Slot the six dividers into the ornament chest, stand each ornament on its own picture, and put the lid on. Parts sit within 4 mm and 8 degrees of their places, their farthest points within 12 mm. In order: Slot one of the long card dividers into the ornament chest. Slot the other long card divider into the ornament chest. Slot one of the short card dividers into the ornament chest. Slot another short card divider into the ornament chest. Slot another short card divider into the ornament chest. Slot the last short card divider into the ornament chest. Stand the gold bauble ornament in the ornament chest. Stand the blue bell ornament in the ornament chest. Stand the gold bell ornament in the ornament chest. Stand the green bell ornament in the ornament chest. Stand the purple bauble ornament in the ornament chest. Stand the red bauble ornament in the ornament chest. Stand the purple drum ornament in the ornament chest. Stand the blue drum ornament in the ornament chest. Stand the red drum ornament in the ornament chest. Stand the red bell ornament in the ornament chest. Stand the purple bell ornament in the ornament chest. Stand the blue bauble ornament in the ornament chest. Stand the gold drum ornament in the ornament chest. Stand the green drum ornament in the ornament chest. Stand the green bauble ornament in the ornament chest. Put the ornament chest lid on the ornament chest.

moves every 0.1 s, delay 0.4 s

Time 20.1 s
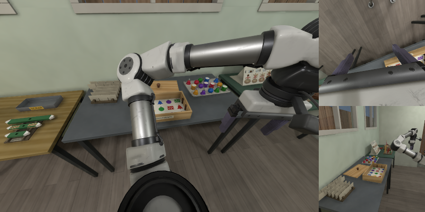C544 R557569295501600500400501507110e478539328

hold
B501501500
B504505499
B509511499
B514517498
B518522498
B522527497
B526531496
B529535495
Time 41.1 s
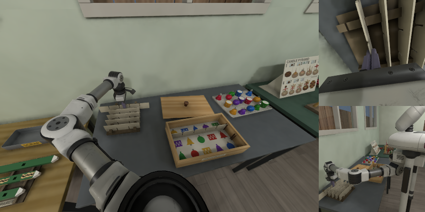C544 R434634388500600500514500401002e421574299

R517455491
R531466484
R541481478500499500500
R547493475
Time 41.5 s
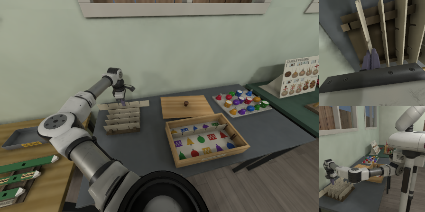C544 R435626388500600500514500401002e421570299

R550500473e496499493
R550501473e498501497
R550500474500499499500
R550500474
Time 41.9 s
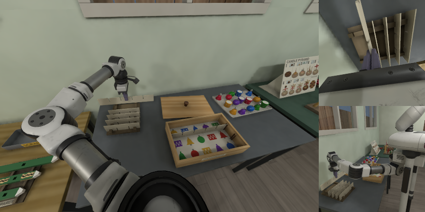C544 R446612382499600500514500401002e421562296

R550500474500499499500
R550500473
R550500473499499500500
R550500473
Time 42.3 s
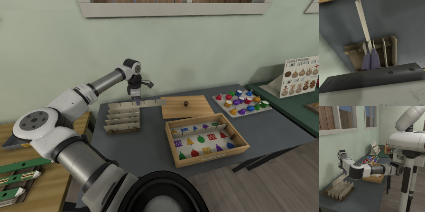C544 R466612371499600500515500401002e420561294

R550500474500499500500
R550500474
R550499474500499499500
R550500474500499499500
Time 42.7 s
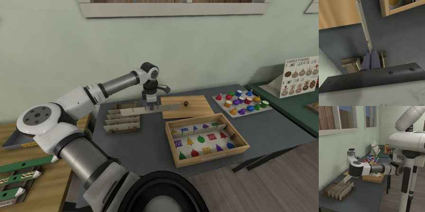C544 R487612359500600500516500401002e422558297

R549500474
R549500473500499500500
R550500473
R550500474
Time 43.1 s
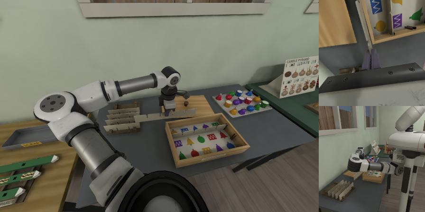C544 R508612348500600500518500402002e429555305

R550500474500499499500
R549500474e542495525
R546502475e543510527
R542505478e541512524
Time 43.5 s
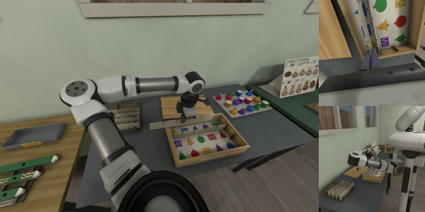C544 R529612336499600500519500402002e442551315

R530508484e531508516
R516508491e518504508
R506507496
R502505499
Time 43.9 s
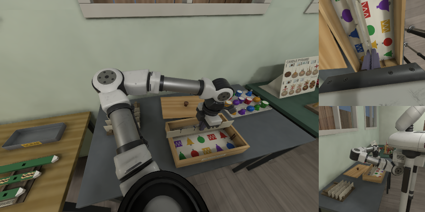C544 R549612325500600500520500402002e459550327

hold
hold
R500500500
hold
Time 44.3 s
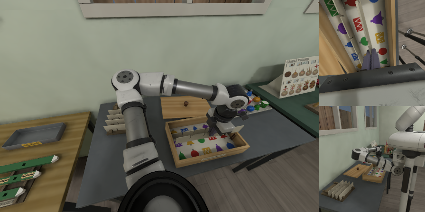C544 R558616321500600500520500402002e468552331

hold
R499502499499500502500
R498504499499500503500
R499506500499500503500
R499507500
R500506500
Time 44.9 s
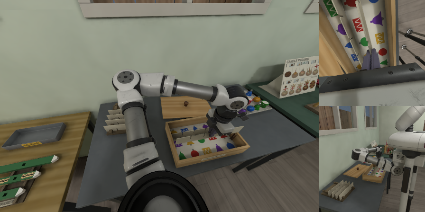C544 R558616320500600500520500402002e468553331

R502505500
R502505500501500499500
R501507500
R499508500500500498500
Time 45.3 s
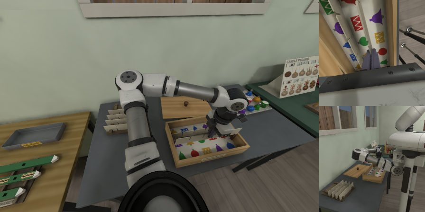C544 R558619320497600498520499402002e470553332

R499509500500500498500
R499512500
R499516500
R500521500
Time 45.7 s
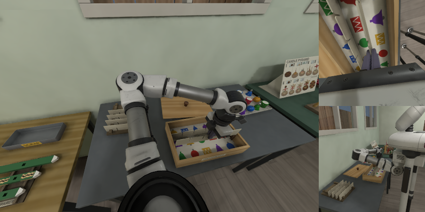C544 R558621320498600499520500402002e471554332

R500524500
R500521500
R500515500
R500509500
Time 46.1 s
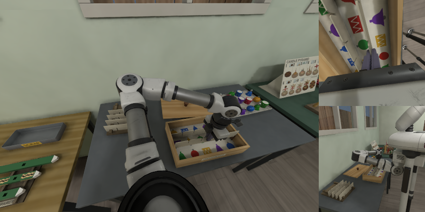C544 R558627320499600499520500402002e469557333

R500505500
R499502500
hold
hold
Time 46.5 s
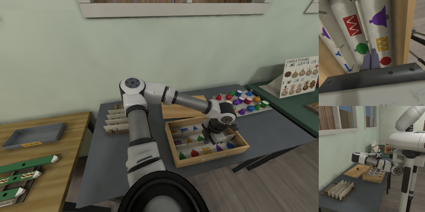C544 R558635320499600499520499402002e470561334

R500500500500500500500
hold
hold
hold
R500500500500500500514
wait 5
R500498500
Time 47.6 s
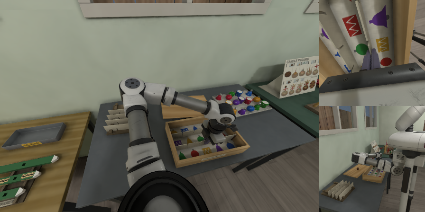C544 R558636320500600500520500402015e470561334

R500493500
R500485500
R500478500
R498472500
R492467502
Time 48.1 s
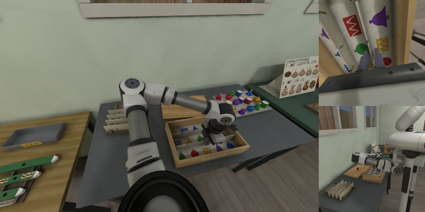C544 R558635320500600499520499402016e470561334

R481467504500500500503
R465478508
R453489511499501500505
R448497512
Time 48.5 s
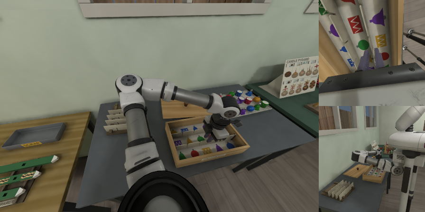C544 R557625320500600500520500402016e469557333

R447500511
R447500512500501501500e453511467
R447500512500501501503
R448500512500501500500
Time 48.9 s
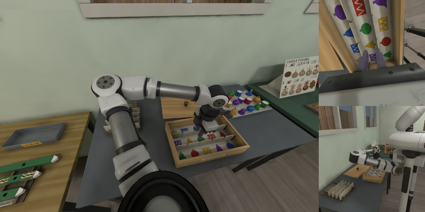C544 R542617324500600499519499402021e454553325

R448500512500501500500
R447500512
R447500512500501501504
R448500512
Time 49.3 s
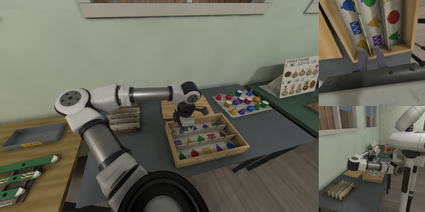C544 R520617329500600499518499402024e434558311

R448501512500501500500
R447501512500501500500
R447500511500501500504
R448500512500501501500
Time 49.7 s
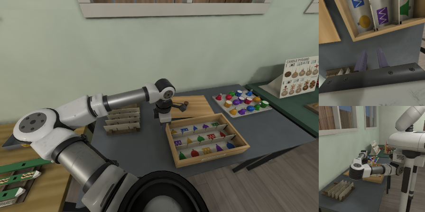C544 R498617334500600500517500401028e419562294

R448500512500501501503
R448501512
R449501511500501500500
R453503510e496510486
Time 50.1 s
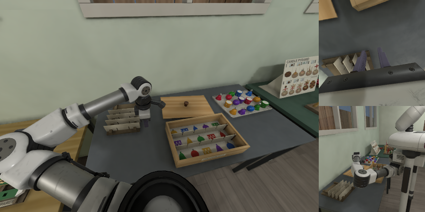C544 R475617340501600500515500401032e412566278

R461504509e497508490
R474506506
R486505503
R494504501
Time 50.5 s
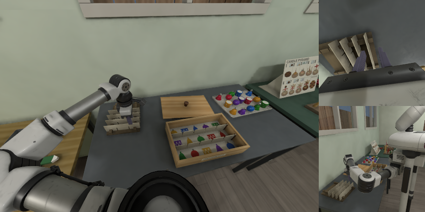C544 R454617345501600500514500401035e409568268

R498503501
hold
hold
hold
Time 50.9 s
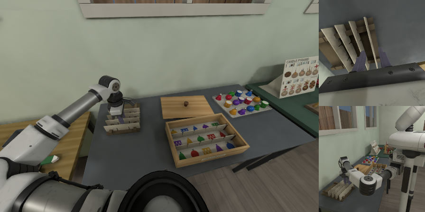C544 R444619347500600500514500401035e408571265

R495507499500500500491
R491516498500500500481
R491524498
R493528498500500500479
R496524499
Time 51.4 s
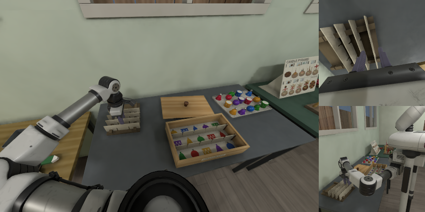C544 R444620347500600500514500401035e408571265

R499518499
R500511500
R500506500
hold
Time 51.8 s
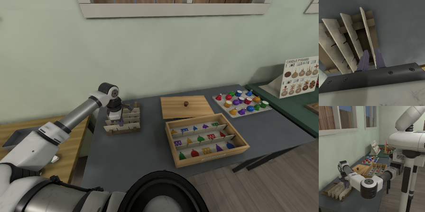C544 R441629346500600500514500401014e407576262

hold
R500500500500500500486
hold
hold
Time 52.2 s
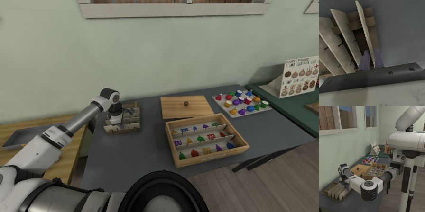C544 R440634346500600500514500401014e407578262

hold
hold
hold
hold
hold
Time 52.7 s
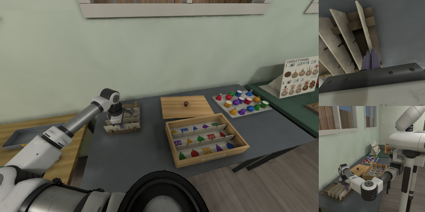C544 R440635346500600500514500401002e407579262

R500491500
R500480500
R501465500
R504455500
R515456497500503500500
R526466494500506500500
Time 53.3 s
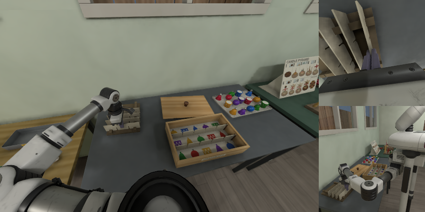C544 R440632346500600500514500401002e407578262

R533481492500512500500
R534492492499517500500
R535499492499519500500e502503513
R535500492500519500500
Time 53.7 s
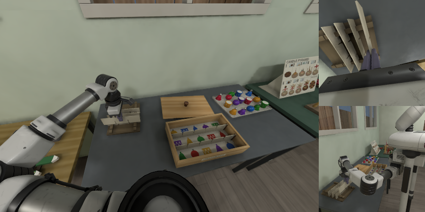C544 R444615345500600500511500401002e408569263

R535500492500519499500
R534500492500519499500
R534500492500519499500
R534500492500519500500
